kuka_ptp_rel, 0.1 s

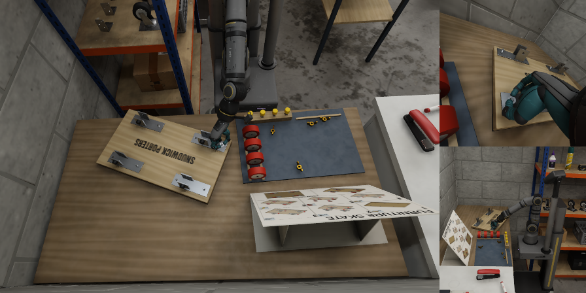R joints 4 -11 1 139 -50 27 98, 421 -65 36, 22 15 -96, 56 -83 0, 4, tips 15 27 91, 15 50 92, 5 37 56. Torso joints 410. Base. Camera 842 -33 890, -44 -4 -90, 1 100 -5

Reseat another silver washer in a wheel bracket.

PTP_REL {A1 0.07, A2 0.01, A3 0.06, A4 0.12, A5 -0.20, A6 -0.09, A7 0.22}
GRIP(0.0)
